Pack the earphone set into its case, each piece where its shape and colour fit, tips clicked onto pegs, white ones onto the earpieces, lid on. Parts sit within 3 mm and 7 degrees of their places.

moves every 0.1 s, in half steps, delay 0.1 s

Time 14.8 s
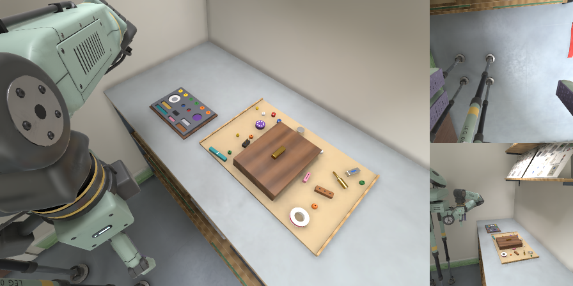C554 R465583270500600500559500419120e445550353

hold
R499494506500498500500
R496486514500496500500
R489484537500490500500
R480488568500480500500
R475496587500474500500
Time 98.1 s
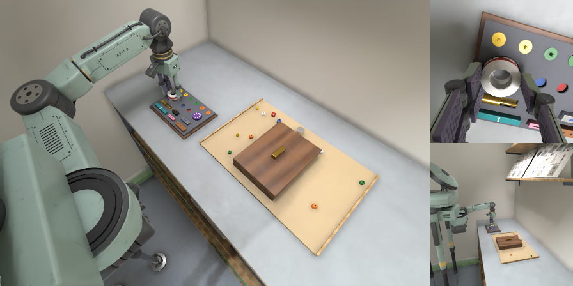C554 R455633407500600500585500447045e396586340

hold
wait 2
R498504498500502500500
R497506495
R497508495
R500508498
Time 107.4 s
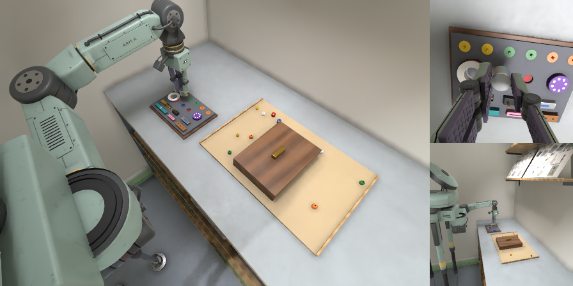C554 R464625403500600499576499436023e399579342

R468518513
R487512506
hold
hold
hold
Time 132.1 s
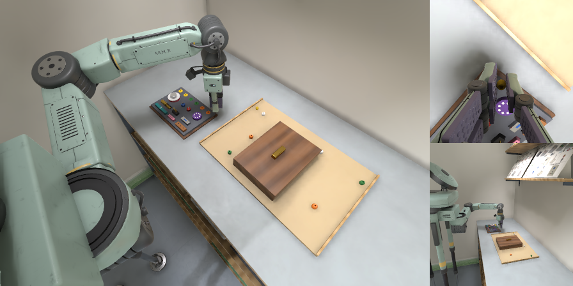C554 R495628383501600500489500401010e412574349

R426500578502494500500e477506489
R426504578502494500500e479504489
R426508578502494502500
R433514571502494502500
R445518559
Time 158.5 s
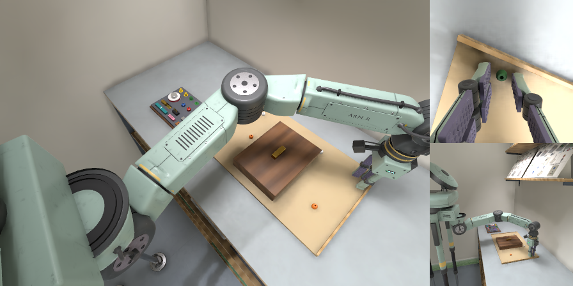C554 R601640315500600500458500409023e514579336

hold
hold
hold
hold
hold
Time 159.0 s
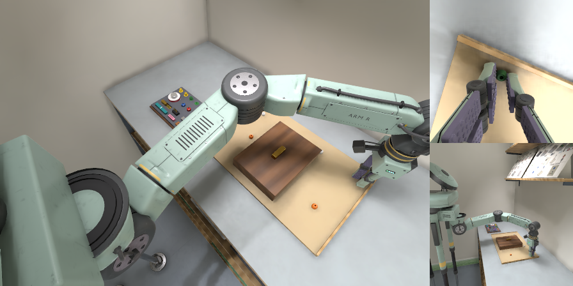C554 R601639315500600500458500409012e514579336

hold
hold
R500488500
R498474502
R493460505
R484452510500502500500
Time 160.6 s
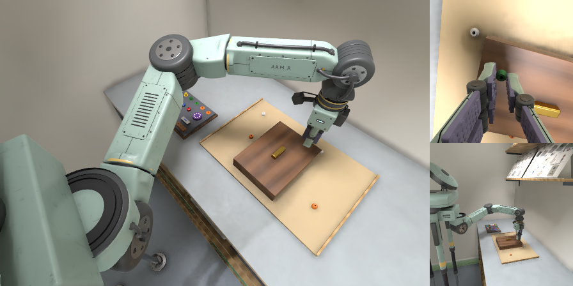C554 R560624343501600500443501418012e471570356

R408500563500510502500e405508516
R410500562500512502500e410508509
R410502562500512502500e408510505
R410502563500510500500e409512501
R410504563500510500500e414510495
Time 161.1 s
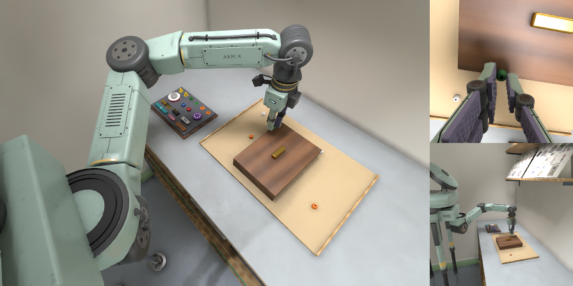C554 R536624359501600500435501424012e446572358

R410506563500510502500e416512492
R410506562500512502500e423514489
R410506562500512502500e425514485
R410508562500510500500e428512481
R410508562502510500500e430514480
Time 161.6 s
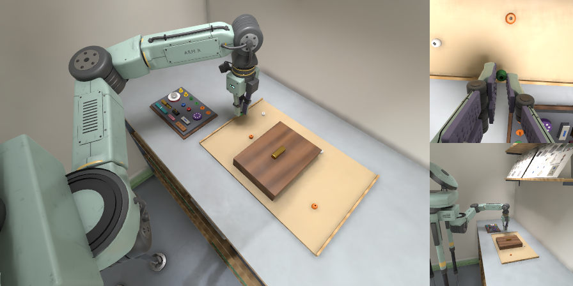C554 R512625376501600500427500431012e425576355

R412510560502510502500e436514478
R408510563500512502500e441514477
R408514563500512500500e447518478
R412514560500510500500e453518479
R419516555502508502500e460512480
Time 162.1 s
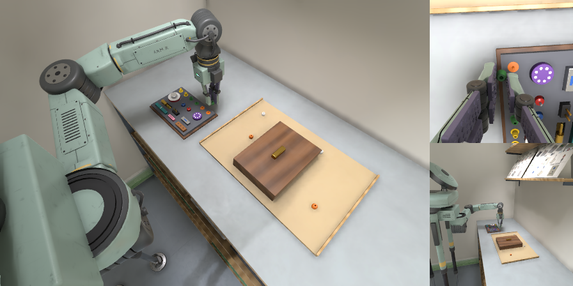C554 R488628392501600499421500439012e409581349

R430518548502508502500e468512483
R455518532502506500500e479510489
R473516518500504500500
R489510508
hold
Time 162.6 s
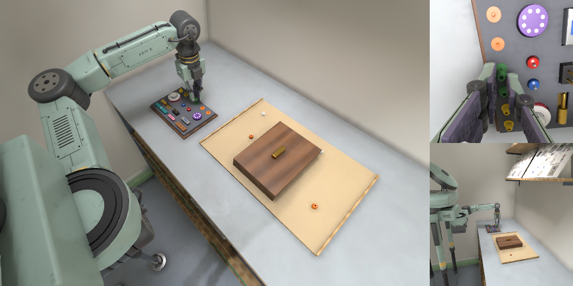C554 R477633400500600500418500443012e405583346

hold
hold
R502504498
R502508498
R502514500
R502516500
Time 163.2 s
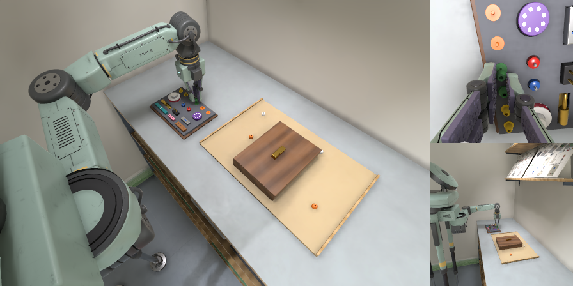C554 R477633399500600500418500443012e405584347

R500520500
R500522500
R500520500
hold
R500502500
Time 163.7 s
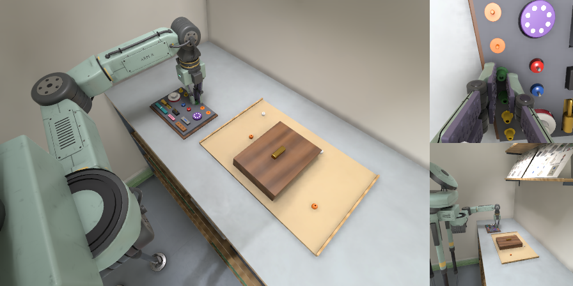C554 R477637400500600500418500443011e404586347

R500496500
hold
hold
R500496500500500500510
R500496500500500500506
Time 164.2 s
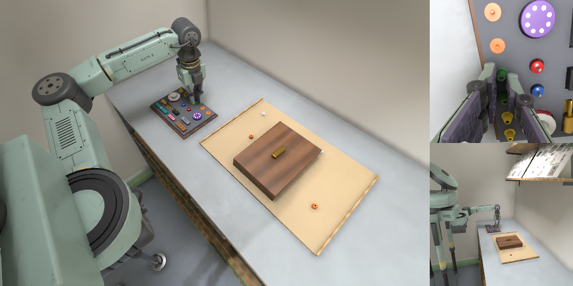C554 R477637400500600500418500443012e405586347

hold
hold
R500494500
R500484500
R505474495e500482498
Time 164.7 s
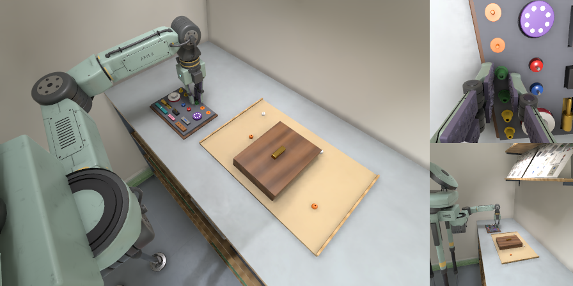C554 R477635400500600500418500443018e405585347

R513468484e502476498
R527468468500500500509
R546472446
R561476430e515484506
R568478421e523480509
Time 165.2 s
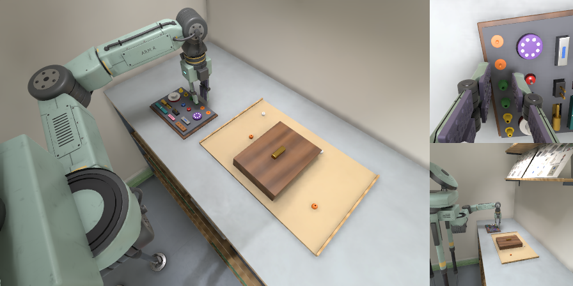C554 R486627389500600500418500443027e407580347

R569482419e527482512
R571486415e534482515
R571488415e542486518
R571488417e546486519
R569490419e550482517
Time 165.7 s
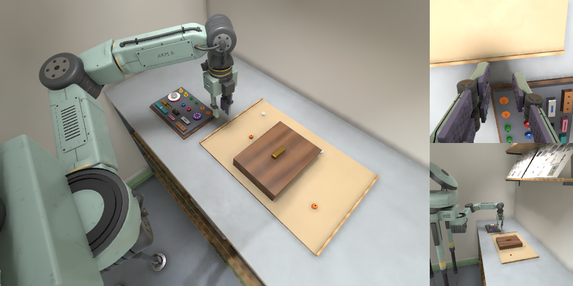C554 R505623367500600501418500443027e417575352

R571492415e558482519
R571492415e564480518
R571494417e570482516
R569496419e573480513
R569496417
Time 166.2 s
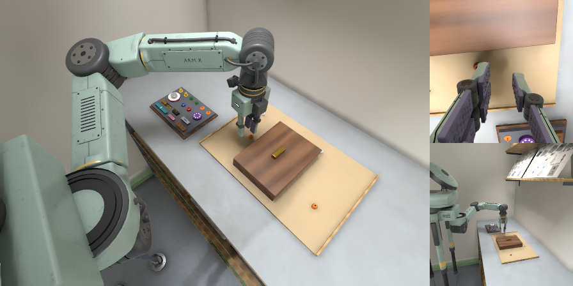C554 R522621347500600500418500443027e430571355

R569496417
R571498415e589482503
R569500419e589480497
R571502417e594484494
R571504417e597488488
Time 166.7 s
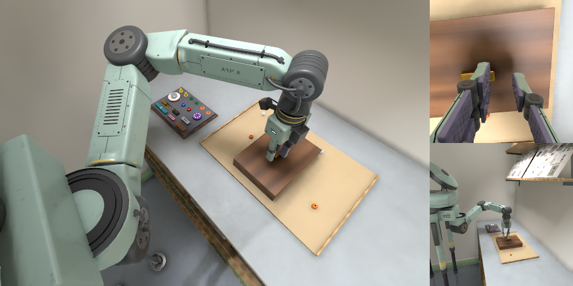C554 R542621323500600500418500443027e459565356

R569506419e595492484
R569510417e596494478
R569514417e595498474
R561520426e587506472
R554528437e573508474
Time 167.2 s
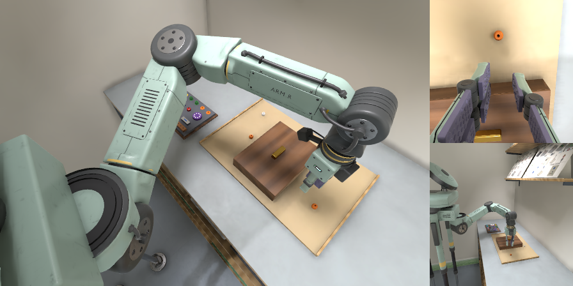C554 R560624302499600500418500443027e484564350

R536534459
R517530480
R503522494
R500510500
hold
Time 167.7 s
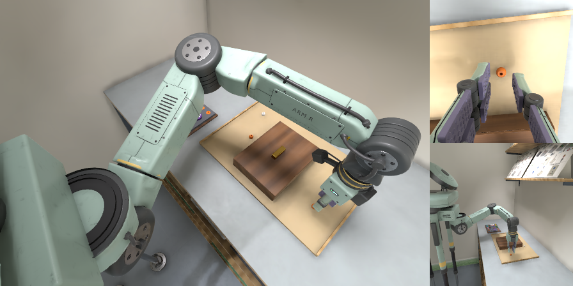C554 R565631296500600500418500443027e491566348

hold
hold
R500516500
R500532500
R500538500
R500534502
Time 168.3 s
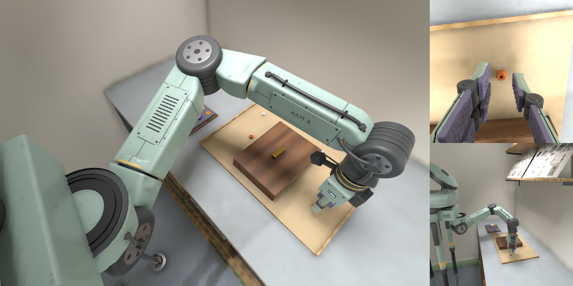C554 R565635296500600500418500443027e492569349

R500524500e502506500
R500514500
R500506500
hold
hold
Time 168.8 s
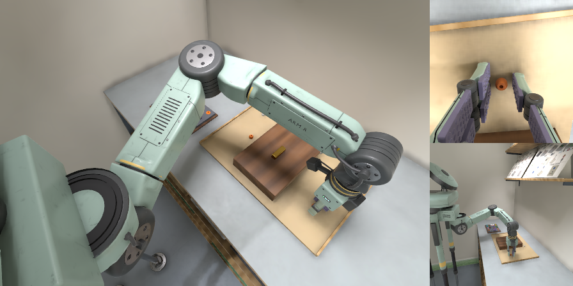C554 R565640296500600500418500443027e492570349

R500500500500500500473
hold
hold
hold
hold
hold
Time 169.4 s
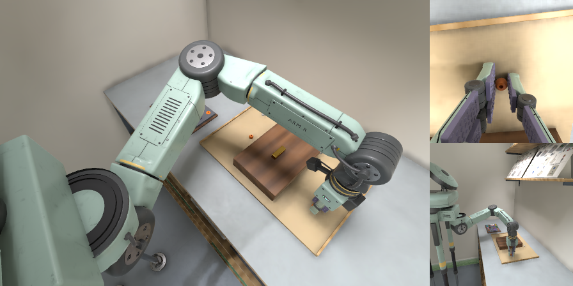C554 R565640296500600500418500443015e492570349

hold
hold
hold
hold
R500488500
R498474502
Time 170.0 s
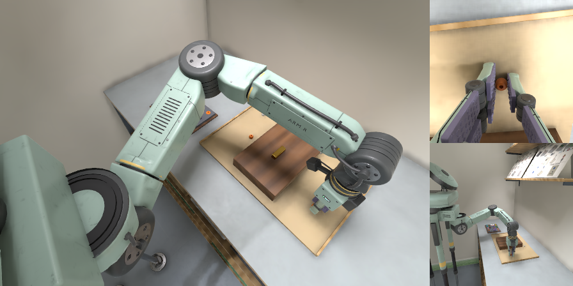C554 R565640296500600500418500443014e492570349

R492452511
R483438522e469470506
R463438545e443468514
R446448563e422478523
R434462577e407492527
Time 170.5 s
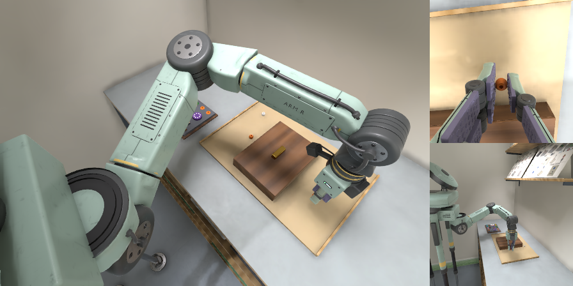C554 R560626303501600500418501443014e480564352

R431476581e403498524
R431486583e404504520
R431490585e405508516
R429496585e405514510
R431500581e410516505
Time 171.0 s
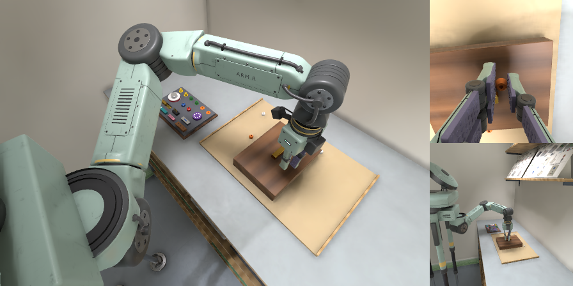C554 R541620325501600500418500443014e454565357

R431502581e413518501
R431504581e415518498
R431508583e418518492
R431510585e421520488
R431512585e427522487
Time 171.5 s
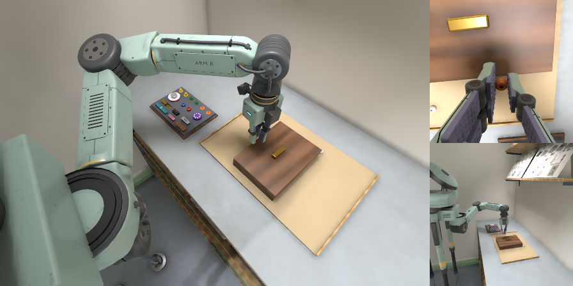C554 R523622346500600500418500443014e431571355

R431512581e434518484
R429514585e436520482
R431516583e446524484
R433520581e448520482
R434524577e456520483
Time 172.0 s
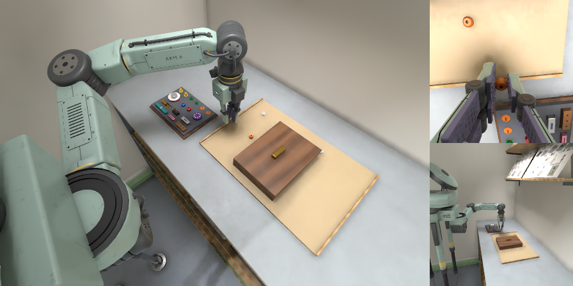C554 R504625368500600499418500443014e415577351

R439524572e466522487
R449524561e471516488
R466524541
R480518523
R493510509
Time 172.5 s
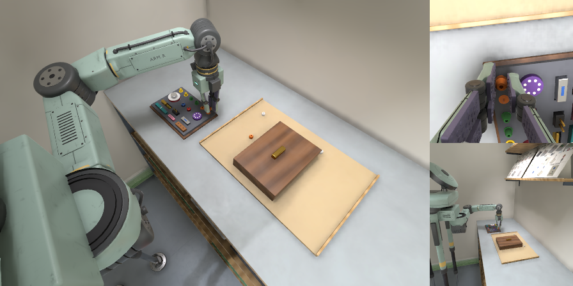C554 R491631383500600499418500443014e408581348

hold
hold
hold
R502506500
R502512500
R502516500
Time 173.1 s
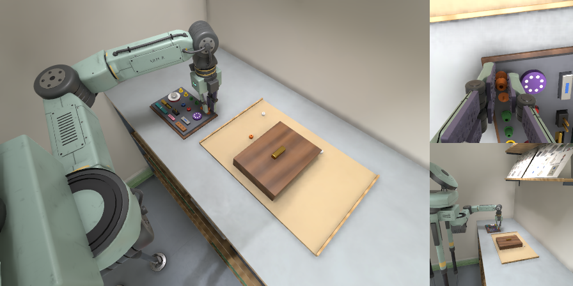C554 R490633384500600500418500443014e408582348

R502516500
R500518498
R500522500
R500522500
hold
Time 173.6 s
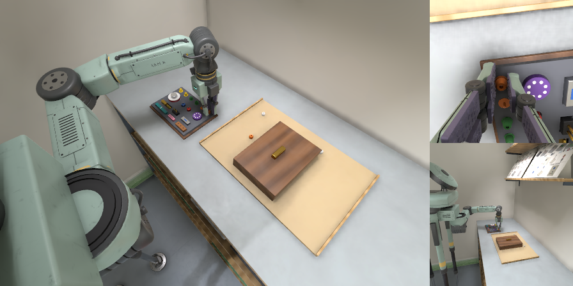C554 R490637384500600500418500443014e408584349

R502504500
R502498500
hold
hold
R500498500500502500510
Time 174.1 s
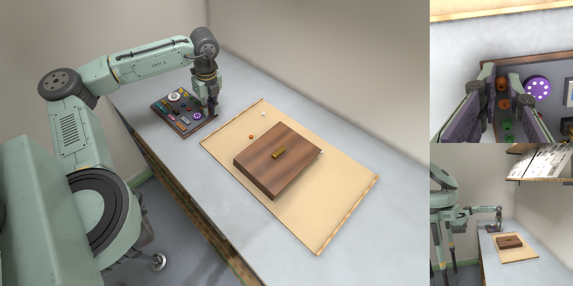C554 R490637384500600500418500443014e408584349

R500498500500502500505
hold
hold
R500494500
R500484500
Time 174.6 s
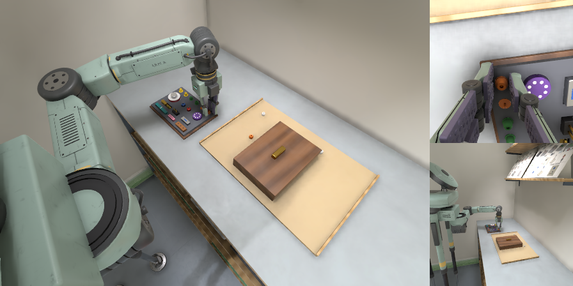C554 R490637384500600500418500443019e408584349

R507472495500498500500e502478498
R516466488500496500500
R534466475500494500508
R559472458500488500500
R575480446500484500500e548476519
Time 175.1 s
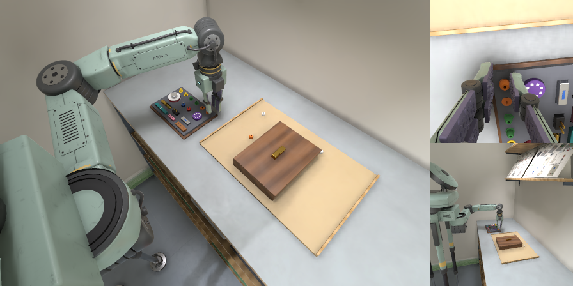C554 R498628379500600500421500439025e413579350

R584488438500484500500e559480523
R582496437500484500500e564482522
R586500436500482500500e569488522
R579506441498484500500e568490518
R573512446498486498500e560496515
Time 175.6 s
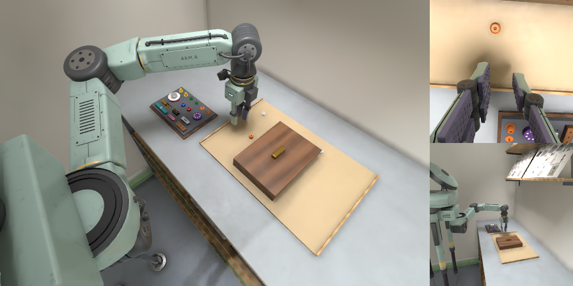C554 R518627364499600500430500429027e427575355

R555516460500488498500e549502511
R534518473e533502507
R516514488
hold
hold
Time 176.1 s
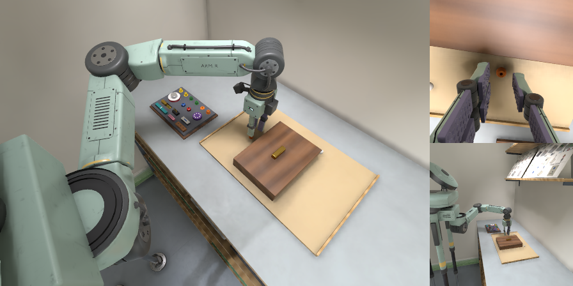C554 R528631357500600500435500424027e438574358

R500500500
hold
R500508500500498500500
R500522500
R500534502
R500538502
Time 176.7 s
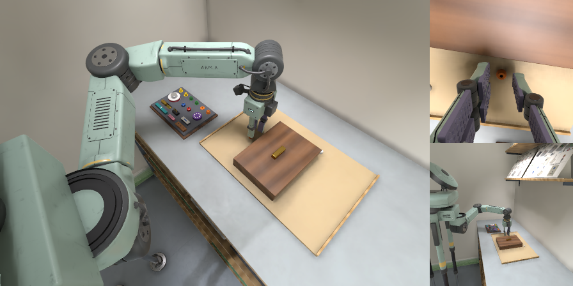C554 R528633357500600500436500424027e438576358

R500532500
R500520500
R500508498
hold
hold
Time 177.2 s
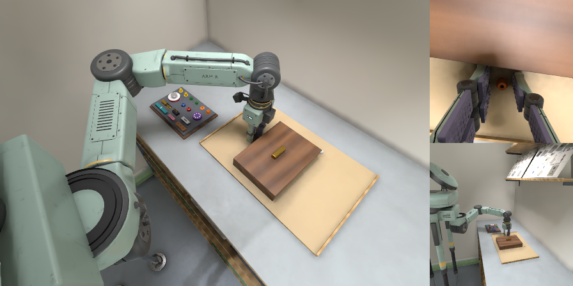C554 R528639357500600500435500424027e438579359

R500500502498500500473
hold
R500500500500500500500
hold
hold
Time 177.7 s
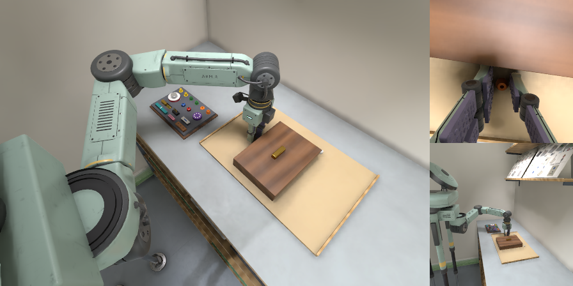C554 R528639357500600500435500424015e438580359

hold
hold
hold
hold
hold
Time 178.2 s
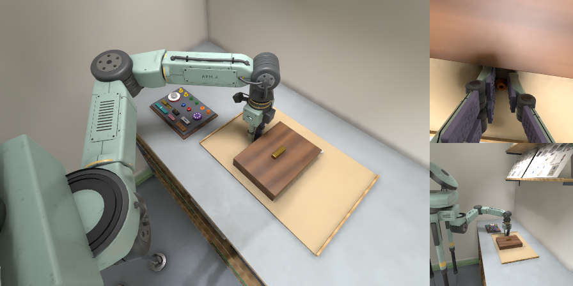C554 R528640357500600500435500424014e438580359

R500490500
R498478502
R491468507e493478495
R480464515
R459466534
